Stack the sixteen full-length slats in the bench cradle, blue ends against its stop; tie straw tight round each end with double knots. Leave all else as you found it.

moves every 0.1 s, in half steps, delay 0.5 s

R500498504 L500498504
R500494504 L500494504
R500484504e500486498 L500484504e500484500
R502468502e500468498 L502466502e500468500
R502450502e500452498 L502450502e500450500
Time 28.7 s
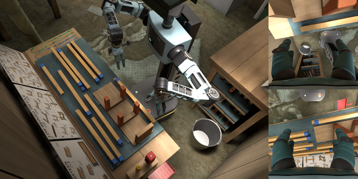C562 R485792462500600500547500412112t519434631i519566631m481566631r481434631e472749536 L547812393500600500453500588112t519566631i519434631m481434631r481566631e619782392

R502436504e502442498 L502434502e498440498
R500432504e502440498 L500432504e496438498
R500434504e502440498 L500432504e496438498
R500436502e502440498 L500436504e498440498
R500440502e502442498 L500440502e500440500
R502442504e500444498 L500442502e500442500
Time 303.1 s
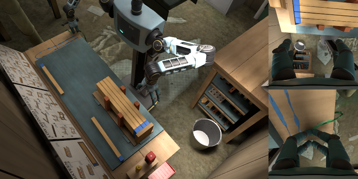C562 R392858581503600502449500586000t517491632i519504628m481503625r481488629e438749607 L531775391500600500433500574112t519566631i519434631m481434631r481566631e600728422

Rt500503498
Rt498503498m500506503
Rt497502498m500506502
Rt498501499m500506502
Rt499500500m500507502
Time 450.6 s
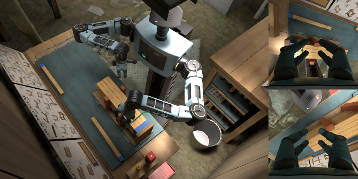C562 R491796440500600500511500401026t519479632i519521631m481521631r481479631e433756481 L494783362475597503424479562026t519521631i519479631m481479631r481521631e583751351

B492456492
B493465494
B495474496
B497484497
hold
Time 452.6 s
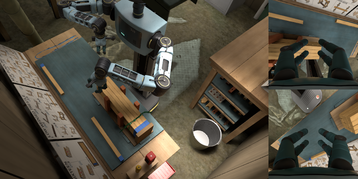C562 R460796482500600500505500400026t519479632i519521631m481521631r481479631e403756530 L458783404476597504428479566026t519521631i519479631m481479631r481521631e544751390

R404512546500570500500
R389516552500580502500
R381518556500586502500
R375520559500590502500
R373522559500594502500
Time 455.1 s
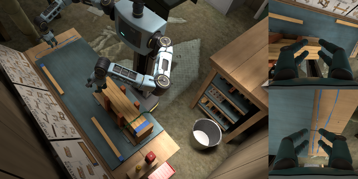C562 R357841530508599506430501572026t519479632i519521631m481521631r481479631e410763573 L458783405476597504428479566026t519521631i519479631m481479631r481521631e544751390

R498504502500500502500
R502500500
hold
hold
hold
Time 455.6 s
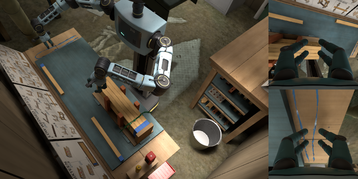C562 R349851536509599507438500578026t519479632i519521631m481521631r481479631e408767566 L458783405476597504428479566026t519521631i519479631m481479631r481521631e544751390

hold
R502496498
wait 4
Rt500514499i500492500
hold
Ri500491500
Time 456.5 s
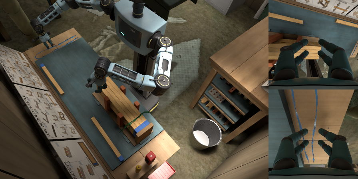C562 R348851536508599507437500578026t519479632i519521631m481521631r481479631e407768566 L458783405476597504428479566026t519521631i519479631m481479631r481521631e544751390

Ri500491499
Ri500492499
hold
hold
hold
hold
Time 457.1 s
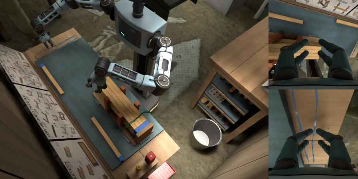C562 R348851536508599507437500578005t519492631i519513631m481521631r481479631e407768566 L458783405476597504428479566026t519521631i519479631m481479631r481521631e544751390

R504506502500504500500
R502514504500508500500
R501524506500510500500
R501530506500512500500
R502528504
R502524502
R502516500
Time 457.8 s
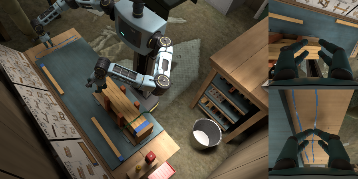C562 R348851536508599507438500578000t519493631i519508631m481521631r481479631e407768566 L458783405476597504428479566026t519521631i519479631m481479631r481521631e544751390

R502512500
hold
Ri500499499
Rt500501500i500498499
Rt500502500i500497498
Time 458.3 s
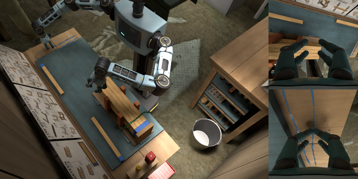C562 R348857537509599506443500582000t519493631i519508631m481521631r481479631e407771563 L458783405476597504428479566026t519521631i519479631m481479631r481521631e544751390

Ri500496498
R502502502
R507502505i500498500
R511502509t501500500i500499500
R522502518
R535502529t500499500
R550502539502498498500
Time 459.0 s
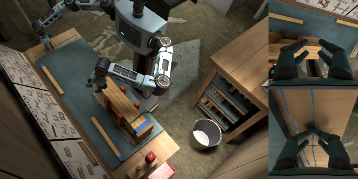C562 R348858536509599506443500582000t518494631i519507630m481521631r481479631e407771563 L458783404476597504428479566026t519521631i519479631m481479631r481521631e544751390

R563502548t498498500i500497499
R574502557502496498500i500496499
R583502562t498499500
R589502567502496496500i500499500
R594502571502496496500t499501501
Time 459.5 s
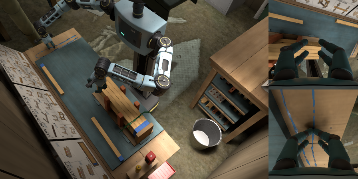C562 R351858539508600506443500582000t519493630i519507630m481521631r481479631e408770566 L458783404476597504428479566026t519521631i519479631m481479631r481521631e544751390

R596502573502496496500t500502501
R594502573502496496500t501503502i500501500
R592502571501496494500t502502501
R587504567t503501501
R579504560502496496500t502498500
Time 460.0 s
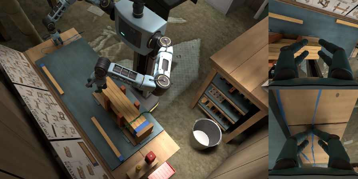C562 R366858550508599507441499581000t518492630i519506630m481521631r481479631e415763581 L458783405476597504428479566026t519521631i519479631m481479631r481521631e544751390

R570504553t500496499i500497499e535474529
R559504542502498496500t498494499e528482521
R543504532502498496500t496493499i500495499
R530502521t496495499i500495499
Rt496498500
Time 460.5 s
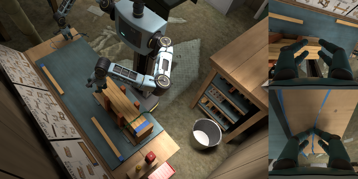C562 R383858563509599507439500579000t520496631i519509631m481521631r481479631e424753592 L458783404476597504428479566026t519521631i519479631m481479631r481521631e544751390

Rt497503501i500499500
Rt499506502i500503501
hold
hold
hold
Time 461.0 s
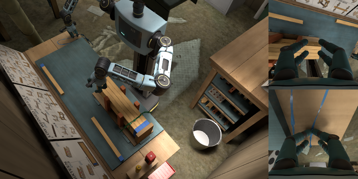C562 R392858570510599508438500578000t517489629i519504629m481521631r481479631e430748596 L458783405476597504428479566026t519521631i519479631m481479631r481521631e544751390

hold
hold
hold
hold
hold
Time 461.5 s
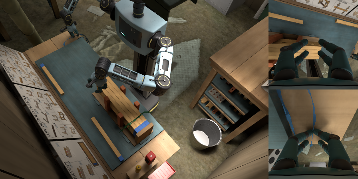C562 R393858570510599508437500578000t515493631i519507631m481521631r481479631e430748596 L458783404475597504428479566026t519521631i519479631m481479631r481521631e544751390

hold
hold
hold
hold
hold
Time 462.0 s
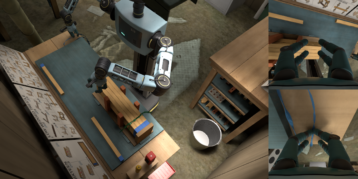C562 R393858570511599508437500578000t515493631i519507631m481521631r481479631e430748596 L458783404476597504428479566026t519521631i519479631m481479631r481521631e544751390

hold
hold
hold
hold
hold
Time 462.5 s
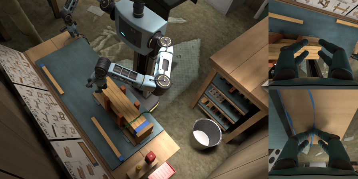C562 R393858570511599508437500578000t515493631i519507631m481521631r481479631e430748596 L458783404476597504428479566026t519521631i519479631m481479631r481521631e544751390

hold
hold
hold
hold
hold
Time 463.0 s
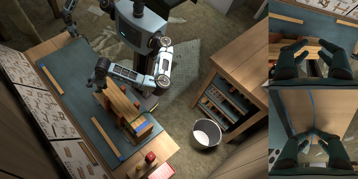C562 R393858570511599508437500578000t515493631i519507631m481521631r481479631e430748596 L458783404476597504428479566026t519521631i519479631m481479631r481521631e544751390

hold
hold
hold
hold
hold
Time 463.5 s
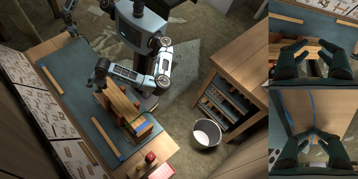C562 R393858570511599508437500578000t515493631i519507631m481521631r481479631e430748596 L458783404476597504428479566026t519521631i519479631m481479631r481521631e544751390

hold
hold
hold
hold
hold
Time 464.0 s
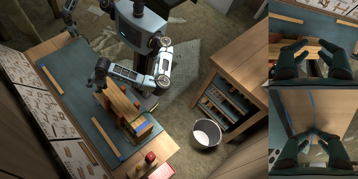C562 R393858570511599508437500578000t515493631i519507631m481521631r481479631e430748596 L458783404476597504428479566026t519521631i519479631m481479631r481521631e544751390

hold
hold
R511504509500504500500
R522506514500510502500
R534506521498516504500
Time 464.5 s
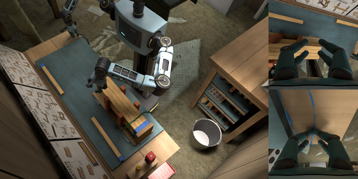C562 R393858570511599508437500578000t515493631i519507631m481521631r481479631e430748596 L458783404476597504428479566026t519521631i519479631m481479631r481521631e544751390

R545506526497518506500
R545506526495516509500
R538506522493512511500
R530508517488508519500
R521510512481504528500
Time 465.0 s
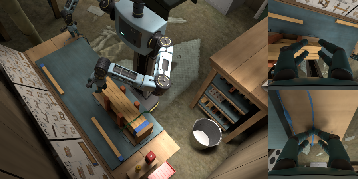C562 R394858571510599507440500580000t516494631i519508631m481521631r481479631e431747597 L458783404476597504428479566026t519521631i519479631m481479631r481521631e544751390

R517512510476502537500
R515512509472502543500
R513512507474500539500i500497499
R513510505479500530500i500498499
R508510501486500520500
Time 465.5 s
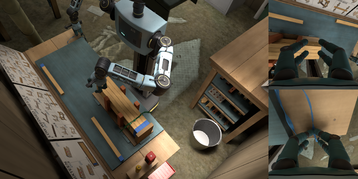C562 R400858575498600500447500585000t516495631i519508631m481521631r481479631e438741600 L458783404476597504428479566026t519521631i519479631m481479631r481521631e544751390

hold
hold
hold
hold
hold
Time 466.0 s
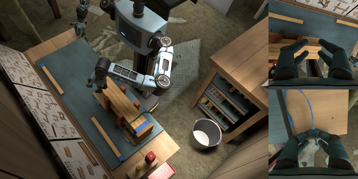C562 R401859576475596485448500585000t516495631i519508631m481521631r481479631e445739603 L458783404476597504428479566026t519521631i519479631m481479631r481521631e544751390

R504504502
hold
hold
hold
hold
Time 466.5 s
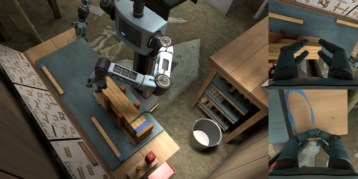C562 R402860576472594483448500585000t516496630i519509631m481521631r481479631e449741605 L458783404476597504428479566026t519521631i519479631m481479631r481521631e544751390

hold
hold
hold
hold
hold
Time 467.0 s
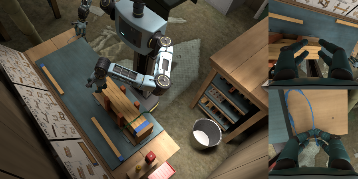C562 R402860576472594483448500585000t516496630i519509631m481521631r481479631e449741605 L458783404476597504428479566026t519521631i519479631m481479631r481521631e544751390

hold
hold
hold
hold
hold
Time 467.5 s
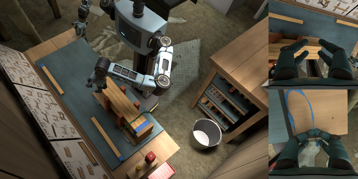C562 R402860576472594483448500585000t516496630i519509631m481521631r481479631e449741605 L458783404476597504428479566026t519521631i519479631m481479631r481521631e544751390

hold
hold
hold
hold
hold
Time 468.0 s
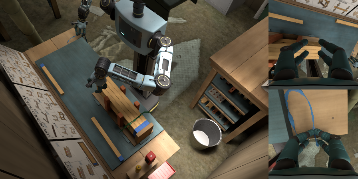C562 R402860576472594483448500585000t516496630i519509631m481521631r481479631e449741605 L458783404476597504428479566026t519521631i519479631m481479631r481521631e544751390

hold
hold
hold
hold
hold
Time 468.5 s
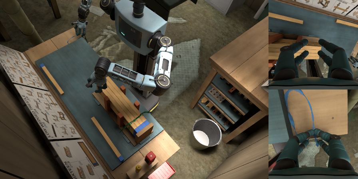C562 R402860576472594483448500585000t516496630i519509631m481521631r481479631e449741605 L458783404476597504428479566026t519521631i519479631m481479631r481521631e544751390

hold
hold
hold
hold
hold
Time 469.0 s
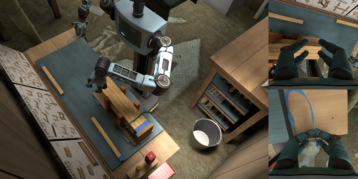C562 R402860576472594483448500585000t516496630i519509631m481521631r481479631e449741605 L458783404476597504428479566026t519521631i519479631m481479631r481521631e544751390

hold
hold
hold
hold
hold
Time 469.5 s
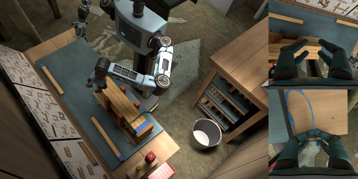C562 R402860576472594483448500585000t516496630i519509631m481521631r481479631e449741605 L458783404476597504428479566026t519521631i519479631m481479631r481521631e544751390

hold
hold
R502504504502488498500
R501504506502476498500
R499504506502466498500
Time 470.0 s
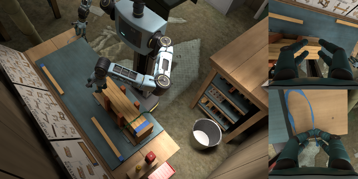C562 R402860576472594483448500585000t516496630i519509631m481521631r481479631e449741605 L458783404476597504428479566026t519521631i519479631m481479631r481521631e544751390

R497504506500466500500
R498506504500474500500
hold
R502506502
hold
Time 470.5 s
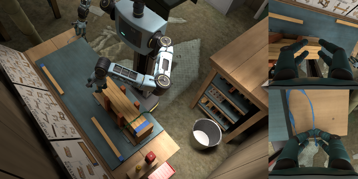C562 R401860576473595481442500581000t516495631i519509631m481521631r481479631e446739603 L458783405476597504428479566026t519521631i519479631m481479631r481521631e544751390

hold
hold
hold
hold
hold
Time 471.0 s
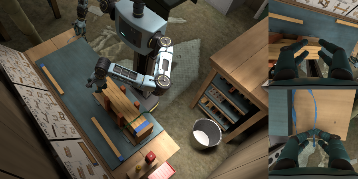C562 R401860576476594477431500573000t516496630i519508631m481521631r481479631e435734596 L458783404476597504428479566026t519521631i519479631m481479631r481521631e544751390

hold
hold
Rm500493500r500507500
Rm500486495r500514495
Rm500486495r500514495
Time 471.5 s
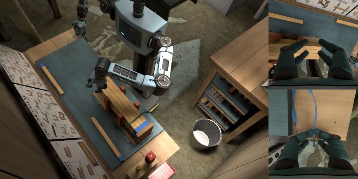C562 R401860576476594477431500573000t516496630i519509631m481521631r481479631e435734596 L458783404476597504428479566026t519521631i519479631m481479631r481521631e544751390

Rm500486495r500514495
Rm500487494r500513494
Rm500487493r500513493
Rm500487493r500513493
hold
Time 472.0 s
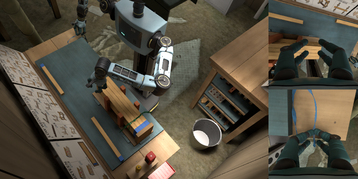C562 R401860576476594477431500573000t516496630i519509631m481511628r481489629e435734596 L458783404476597504428479566026t519521631i519479631m481479631r481521631e544751390

Rm500487493r500513493
hold
hold
hold
hold
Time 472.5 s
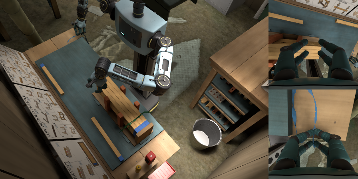C562 R401860576476594477431500573000t516496630i519509631m481508627r481492627e435734596 L458783404476597504428479566026t519521631i519479631m481479631r481521631e544751390

hold
hold
hold
hold
hold
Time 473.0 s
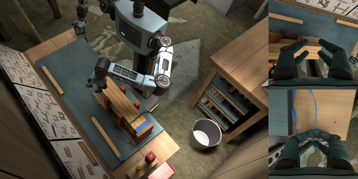C562 R401860576476594477431500573000t516496630i519509631m481508627r481492627e435734596 L458783404476597504428479566026t519521631i519479631m481479631r481521631e544751390

hold
hold
hold
hold
hold
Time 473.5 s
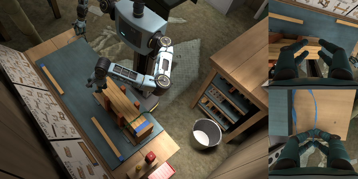C562 R401860576476594477431500573000t516496630i519509631m481508627r481492627e435734596 L458783404476597504428479566026t519521631i519479631m481479631r481521631e544751390

hold
hold
hold
hold
hold
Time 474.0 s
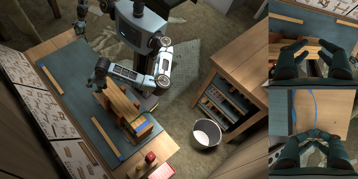C562 R401860576476594477431500573000t516496630i519509631m481508627r481492627e435734596 L458783404476597504428479566026t519521631i519479631m481479631r481521631e544751390

hold
hold
hold
hold
hold
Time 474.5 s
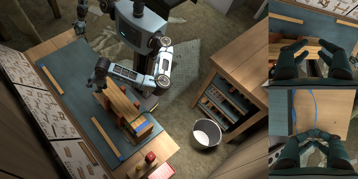C562 R401860576476594477431500573000t516496630i519509631m481508627r481492627e435734596 L458783404476597504428479566026t519521631i519479631m481479631r481521631e544751390

hold
hold
hold
hold
hold
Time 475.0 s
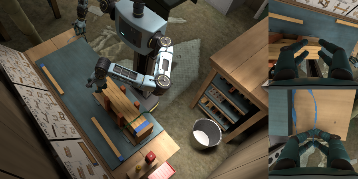C562 R401860576476594477431500573000t516496630i519509631m481508627r481492627e435734596 L458783404476597504428479566026t519521631i519479631m481479631r481521631e544751390

hold
hold
hold
hold
hold
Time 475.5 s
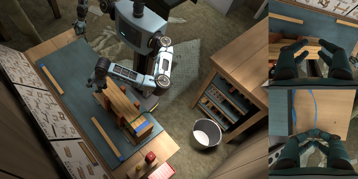C562 R401860576476594477431500573000t516496630i519509631m481508627r481492627e435734596 L458783404476597504428479566026t519521631i519479631m481479631r481521631e544751390

Rm500490496r500509496
Rm500507504r500492504
hold
hold
hold
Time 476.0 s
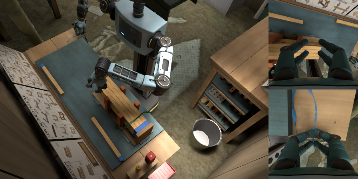C562 R401860576476594477431500573000t516496630i519509631m481508627r481492627e435734596 L458783404476597504428479566026t519521631i519479631m481479631r481521631e544751390

hold
hold
hold
hold
hold
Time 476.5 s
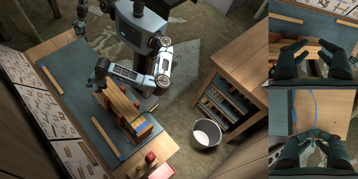C562 R401860576476594477431500573000t516496630i519509631m481514631r481486631e435734596 L458783404476597504428479566026t519521631i519479631m481479631r481521631e544751390

hold
hold
R502506502498500502500
R502506502495500507500
R502508502491500509500
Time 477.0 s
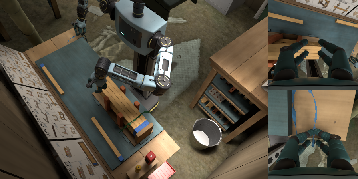C562 R401860576476594477431500573000t516496630i519509631m481515631r481485631e435734596 L458783404476597504428479566026t519521631i519479631m481479631r481521631e544751390

R502508504491500509500
hold
hold
hold
R500506500500500500500
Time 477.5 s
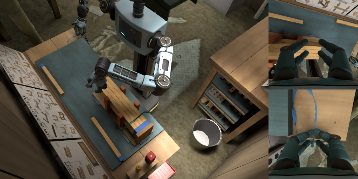C562 R401860576474593476431500573000t516496630i519509631m481515631r481485631e436735597 L458783404476597504428479566026t519521631i519479631m481479631r481521631e544751390

hold
hold
hold
hold
hold
